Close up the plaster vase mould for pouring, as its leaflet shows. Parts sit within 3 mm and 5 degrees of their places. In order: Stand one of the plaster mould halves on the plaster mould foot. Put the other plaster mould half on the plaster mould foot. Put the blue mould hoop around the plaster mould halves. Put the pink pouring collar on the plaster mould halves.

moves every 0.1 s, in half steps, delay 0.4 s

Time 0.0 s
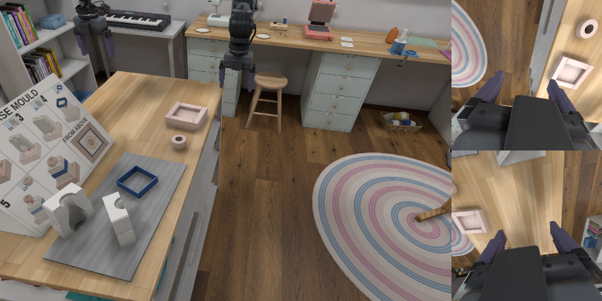C541 R388608499500600500401500516094e361510560 L515624478500600500401500516094e523576568

hold
B502499504
B508497515
B517495529
B525494543
B531492555
B536491564
B540490569
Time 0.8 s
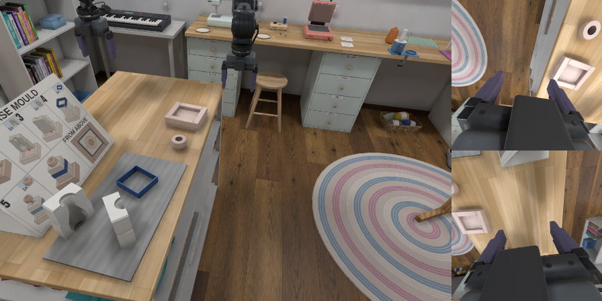C541 R391608495500600500401500513094e361510557 L519624477500600500401500513094e523576567

B541490571
B540490571
B538490568
B534491560
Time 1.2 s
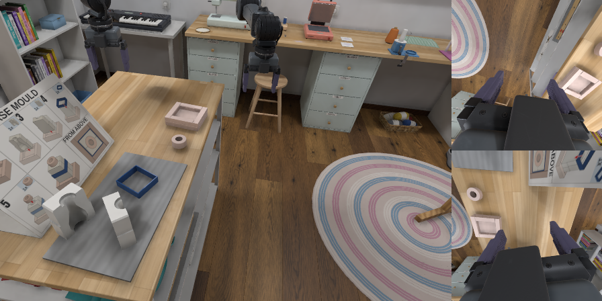C541 R411608469500600500400500496094e370510528 L540624475500600500400500496094e528576565

B529493550
B522495538
B514496525
B506498512
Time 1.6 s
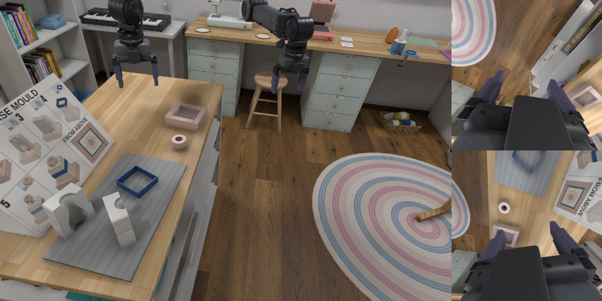C541 R440608444500600500403500475094e388510492 L565624476500600500403500475094e534576562

B503497509
B507492518
B513485532
B519480546
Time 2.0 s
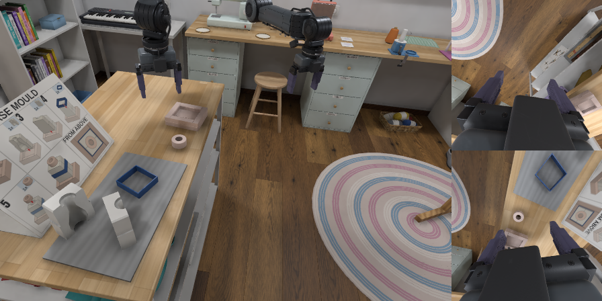C541 R457608434500600500406500465094e402510474 L577623479500600500406500465094e538576561

B524476557
B528473566
B530471570
B530471572
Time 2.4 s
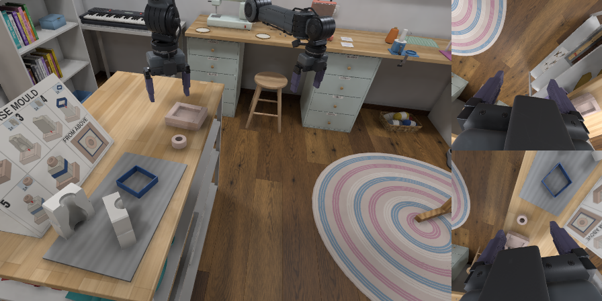C541 R465608429500600500409500458094e406510466 L582624483500600500409500458094e538576562

B530472570
B528473566
B524476558
B520480548
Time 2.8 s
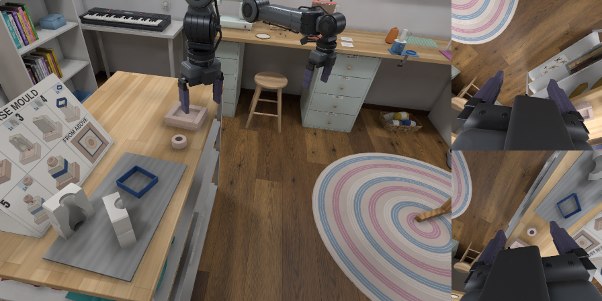C541 R491608417500600500419500441094e425510443 L595624494500600500420500441094e536576562

B515485536
B509491522
hold
hold
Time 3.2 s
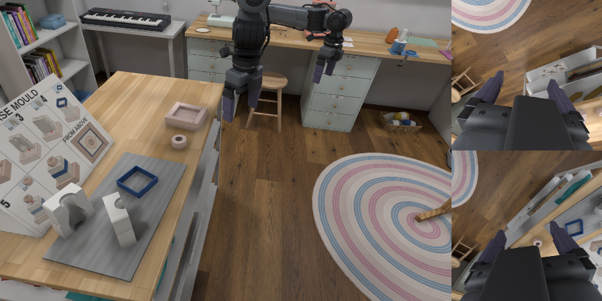C541 R517608412500600500432500426094e449510424 L604624507500600500432500426094e533576562

hold
hold
hold
hold
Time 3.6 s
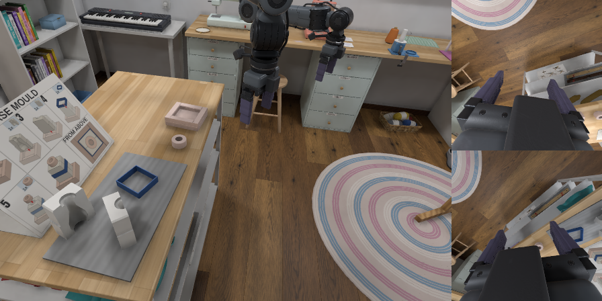C541 R525608411500600500437500423094e459510418 L607624511500600500437500423094e533576562

R500494500 L500494500
R500480500e500482500 L500480500e500482500
R500464500e500464500 L500464500e500464500
R502458499e500456500 L502458499e500456500
R500464500e501462502 L500464500e500458500
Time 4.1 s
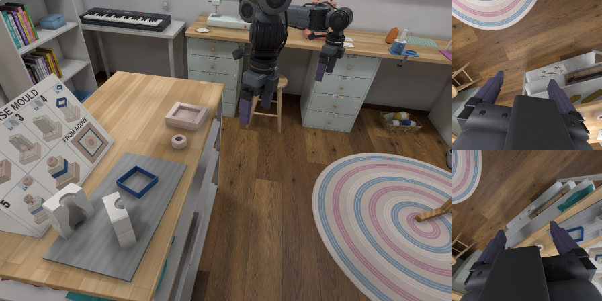C541 R525608411500600500437500423094e458510418 L607624511500600500437500423094e533576562

R500476500e501474502 L500476500e500470500
hold
R498500501
hold
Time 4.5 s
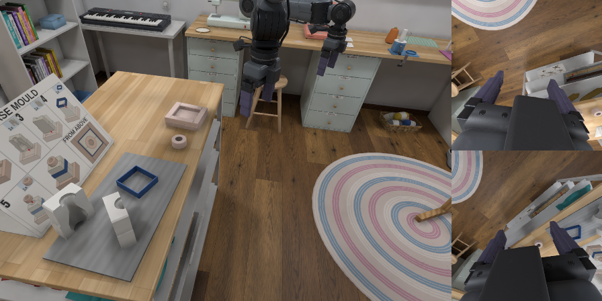C541 R525601411500600500437500423094e458503418 L607617511500600500437500423094e533570562

L500498500
hold
R495504496
R482514488
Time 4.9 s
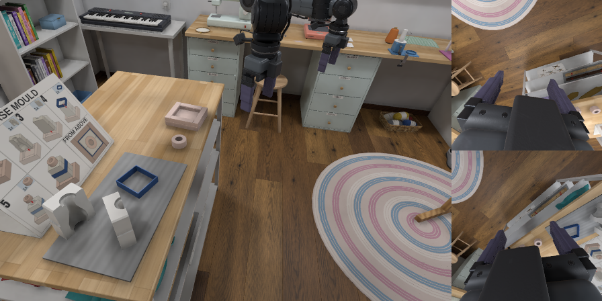C541 R525598411500600500437500423094e458500418 L607614511500600500437500423094e533566562

R468532476
R459560460500498500500
R457584447
R457598440500498500500
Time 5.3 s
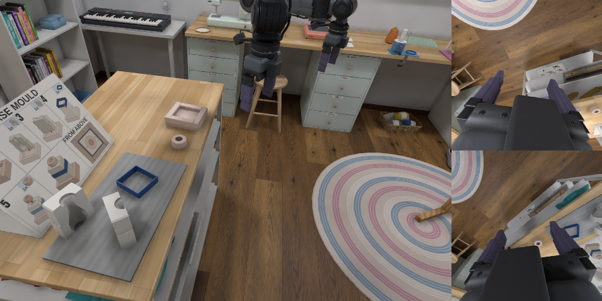C541 R525598411500600500437500423094e458500418 L607614511500600500437500423094e533566562

R460602438500496500500
R457602437e514556522
R449598438499496498500
R435586443499494498500
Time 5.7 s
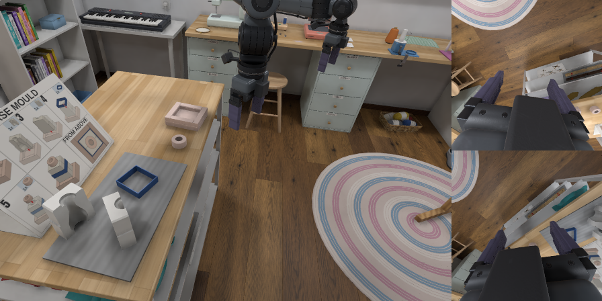C541 R517611403500600500437500422094e454506416 L607614511500600500437500423094e533566562

R416566452
R398536460497496500500
R383510471497494500500
R376488481500494500500e386458451
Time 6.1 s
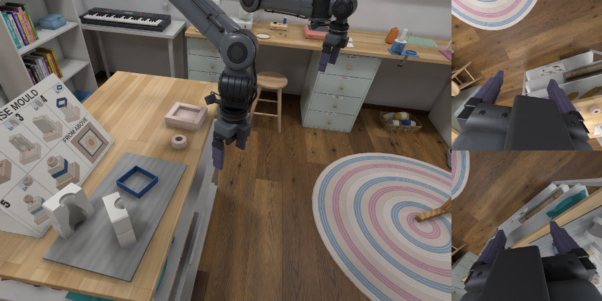C541 R507633389500600501439500420094e456520421 L607614511500600500437500423094e533566562

R375474491502494499500
R377466493
R377466493500496500500
R377468490
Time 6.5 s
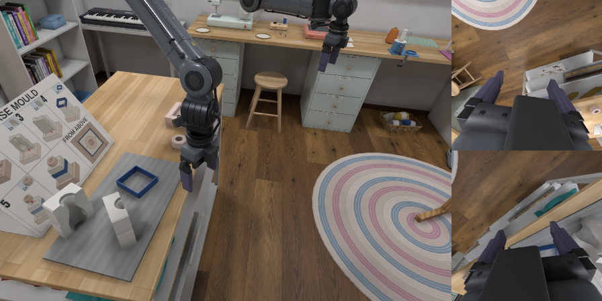C541 R485642380500600500443500418094e441523416 L607614511500600500437500423094e533566562

R376472485501496502500
R375482476501494502500e418474509
R377494470e435482512
R380506463502496499500e448502513
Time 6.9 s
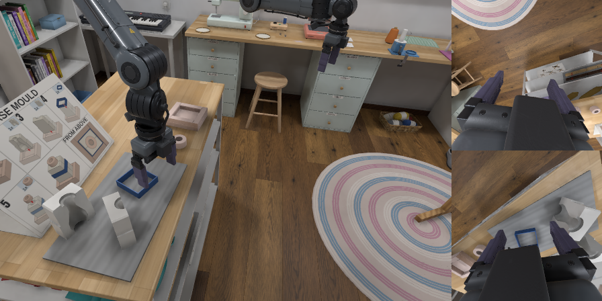C541 R457635378500600500446500416094e415512410 L607614511500600500437500423094e533566562

R384516458500496500500
R394526455500496500500
R416528459500496500500
R447524471
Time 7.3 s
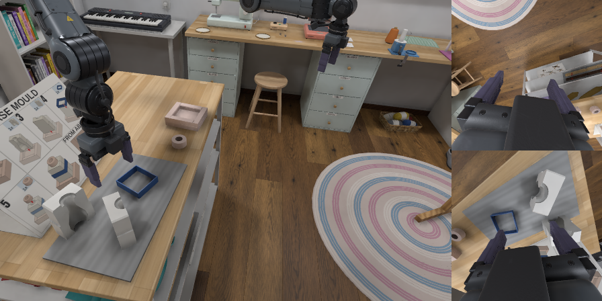C541 R430631373500600500449500414094e396507411 L607614511500600500437500423094e533566562

R473518483
hold
R497502500
hold
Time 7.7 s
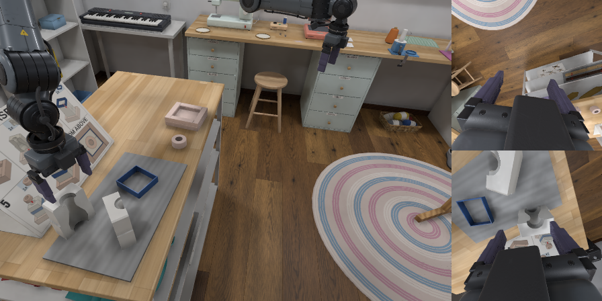C541 R407636364500600501452501413094e392511413 L607614511500600500437500423094e533566562

hold
hold
Re495506503
Re490512507
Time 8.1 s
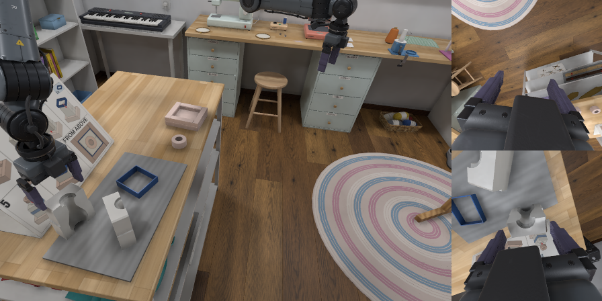C541 R403639362500600501452500412094e394513413 L607614511500600500437500423094e533566562

Re489516508
hold
Re491516509
R502500499e490520510
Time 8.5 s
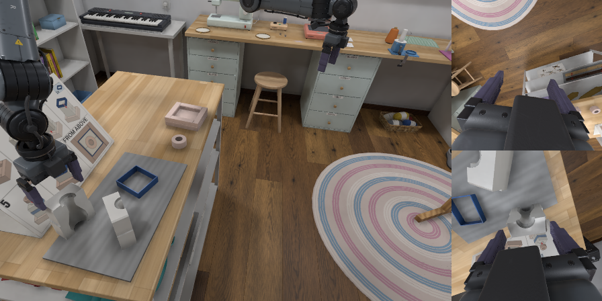C541 R403638362500600500452500412094e393514414 L607614511500600500437500423094e533566562

Re491518509
Re493516507
Re494516509
Re494518509
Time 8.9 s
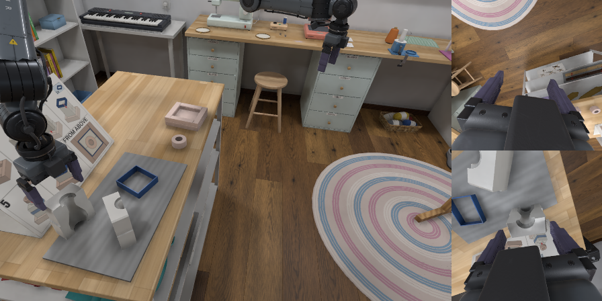C541 R403638362500600500452500412094e391517415 L607614511500600500437500423094e533566562

Re494518509
Re495518511
Re497518510
Re497518510
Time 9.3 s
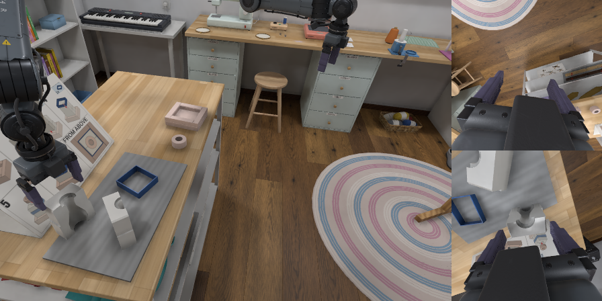C541 R403638362500600500452500412094e389521417 L607614511500600500437500423094e533566562

Re497520510
Re498520511
Re498520511
Re498520511
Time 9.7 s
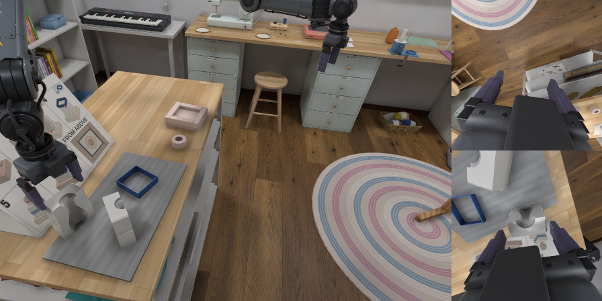C541 R403639362500600500452500412094e388525419 L607614511500600500437500423094e533566562

Re501520512
Re501520512
Re501522512
Re501522512
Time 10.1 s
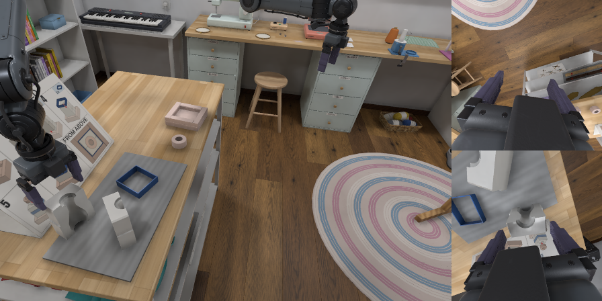C541 R403638362500600500452500412094e388529421 L607614511500600500437500423094e533566562

Re502522513
Re503522515
Re505522514
Re505522514
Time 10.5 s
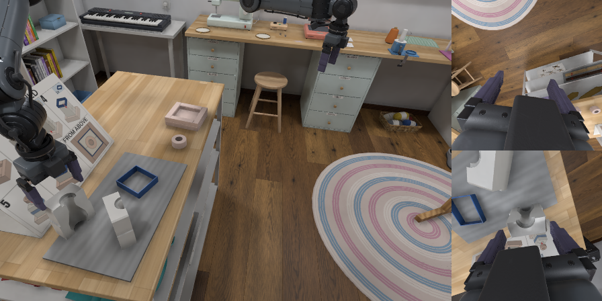C541 R403638362500600500452500412094e388534424 L607614511500600500437500423094e533566562

Re505522514
Re503522515
hold
R500500500
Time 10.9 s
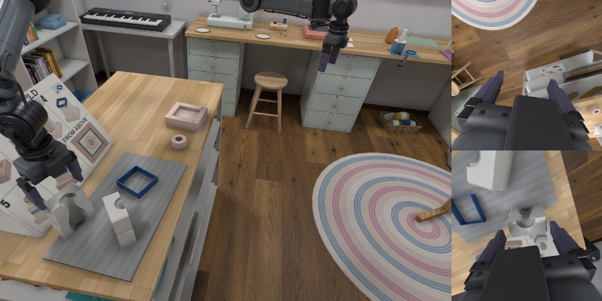C541 R403638362500600500452500412094e388539427 L607614511500600500437500423094e533566562

hold
hold
R500520500
R500540500
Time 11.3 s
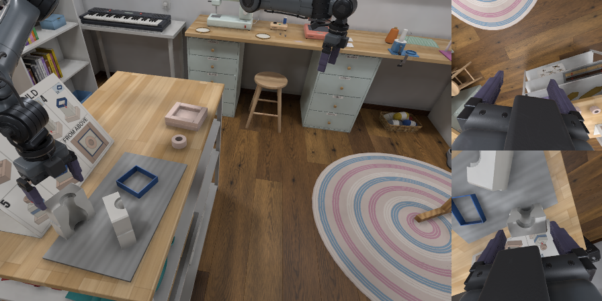C541 R403638362500600500452500412094e389543429 L607614511500600500437500423094e533566562

R503544500
R502536499
R500522497
hold
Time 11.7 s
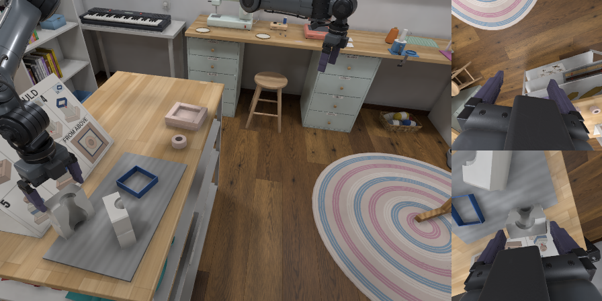C541 R403642362500600500452500412094e390543429 L607614511500600500437500423094e533566562

hold
R498500501500500500460
R498500501500500500460
R500500500500500500460
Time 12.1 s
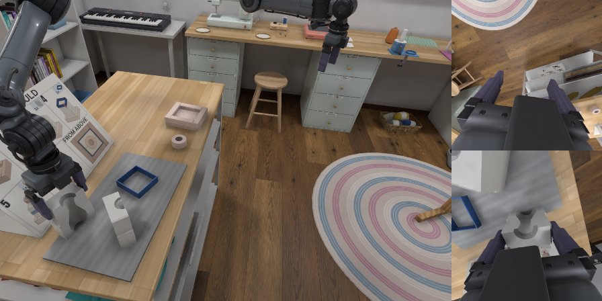C541 R404648362500600500452500412094e396544427 L607614511500600500437500423094e533566562

R500500500500500500460
R500500500500500500490
R500500500500500500490
R500500500500500500490
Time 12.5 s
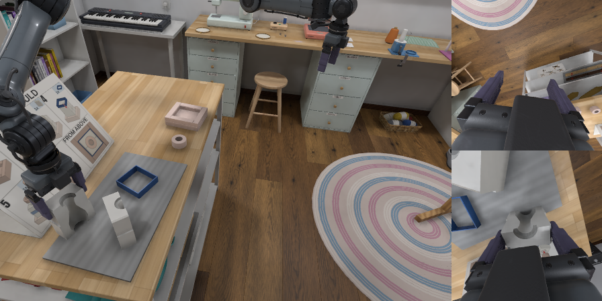C541 R403648362500600500452500412088e396544427 L607614511500600500437500423094e533566562

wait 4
R502500499e499508508
Re497516517
Re497520520
Re497522520
Re501524522
Re502524523
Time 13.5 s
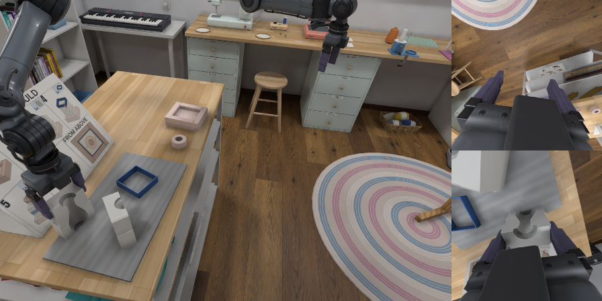C541 R403648362500600500452500412088e396545428 L607614511500600500437500423094e533566562

Re505524524
Re507524524
Re509524523
Re512526523
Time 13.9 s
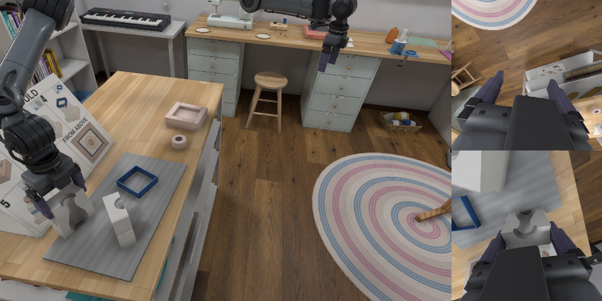C541 R403648362500600500452500412088e396550432 L607614511500600500437500423094e533566562

Re515526524
Re519524523
Re521522522
Re520518520
